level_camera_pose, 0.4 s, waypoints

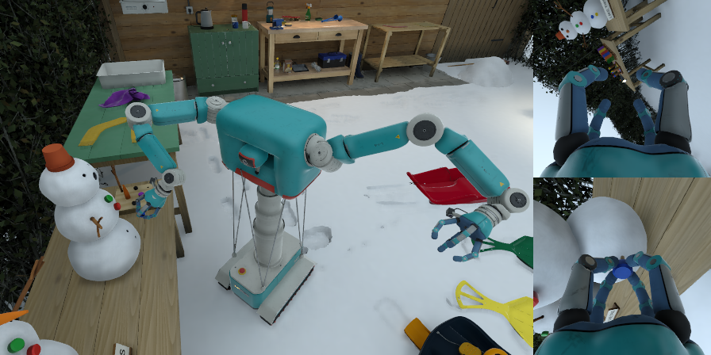R -495 833 811, -69 69 -23, 72 62 -31, 21, tips 0 -15 121, 17 0 122, 0 19 122, -17 0 122. L 493 612 482, -82 42 -40, 22 86 46, 56, tips 0 34 123, 34 0 123, 0 -35 123, -35 0 123. Base. Camera 1028, 1 62 78, 100 -1 0
R376708453431569477572562469021t500500500i500500500m500500500r500500500 L623653371418542460522586546056t500500500i500500500m500500500r500500500 B500500500

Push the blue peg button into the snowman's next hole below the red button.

R378706439422558476563570465006t500526481i462501468m500461466r539501467 L623653370418542460522586546056t500499500r499500500
